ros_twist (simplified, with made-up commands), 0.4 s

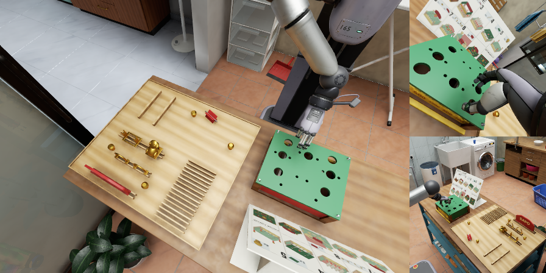R 493 6 144, 7 7 -99, 99 -8 6, 48, tips 13 9 105, 20 70 105, 5 70 105, -9 34 55. Base. Camera 922 -123 748, -42 -25 -88, -47 88 -3

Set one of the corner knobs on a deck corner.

twist: {linear: {x: 0.075, y: -0.213, z: -0.011}, angular: {x: -0.05, y: 0.08, z: -0.70}}
gripper: {position: 0.048}
thumb: {thumb_x: 0.000, thumb_y: 0.000, thumb_z: 0.000}
index: {index_x: 0.000, index_y: 0.000, index_z: 0.000}
middle: {middle_x: 0.000, middle_y: 0.000, middle_z: 0.000}
ring: {ring_x: 0.000, ring_y: 0.000, ring_z: 0.000}
cmd_vel: {linear: {x: 0.000, y: 0.000}, angular: {z: 0.000}}
